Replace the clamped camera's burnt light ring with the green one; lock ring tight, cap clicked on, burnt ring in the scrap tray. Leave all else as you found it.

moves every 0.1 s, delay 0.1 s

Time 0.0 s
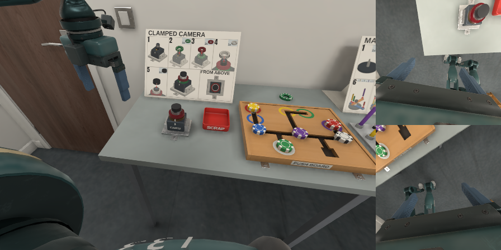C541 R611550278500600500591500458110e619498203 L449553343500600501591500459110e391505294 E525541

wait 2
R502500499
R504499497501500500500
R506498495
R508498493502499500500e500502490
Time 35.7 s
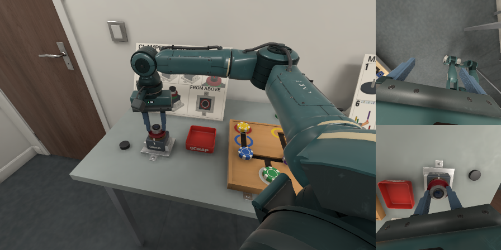C538 R474586355500600500401500485039e548533344 L375554237499600500579500561110e391506163 E463538

R500500500500449499500
R499500500500452499500
R500500500500470500500
R500500500500490500500
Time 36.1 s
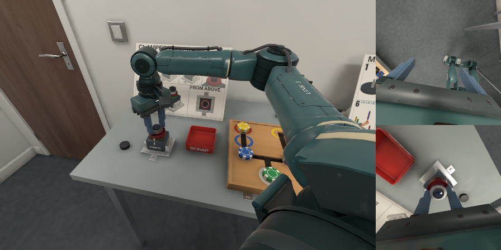C538 R474586355500600500439500421039e548534344 L375554237499600500579500561110e391506163 E463538

hold
hold
R500500500500500500510
R500500500500500500508
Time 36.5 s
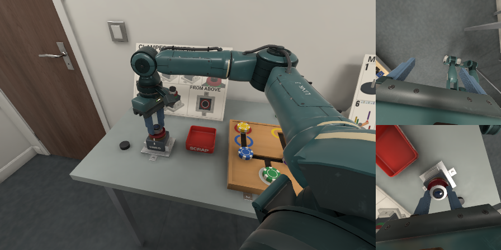C538 R474586355500600500446500416039e548534344 L375554237499600500579500561110e391506163 E463538

hold
R500500500
R500500500500501500500
R500500500500508500500
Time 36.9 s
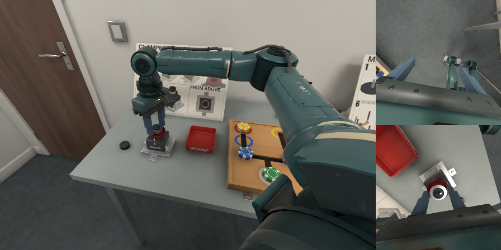C538 R474586355500600500446500416047e548534344 L375554237499600500579500561110e391506163 E463538

R500500500500517500500
R500500500500532500500
R500500500500545500500e498497500
R500500500500550500500
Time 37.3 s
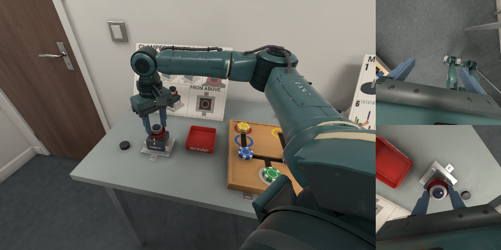C538 R474586355500600500419500441047e548534344 L375554237499600500579500561110e391506163 E463538

R500500500500550500500
R500500500500551500500e499498500
R500500500500551500500
R500500500500551500500e499497500
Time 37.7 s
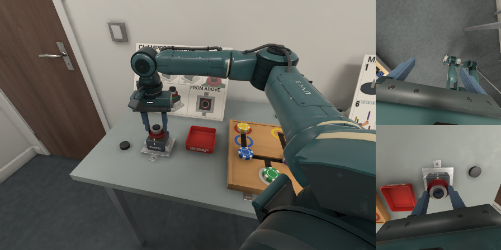C538 R474587355500600500401500514047e548533344 L375555237499600500579500561110e391506163 E463538

R500500500500551500500
R500500500500551500500
R500500500500551500500e500495499
R500500500500550500500
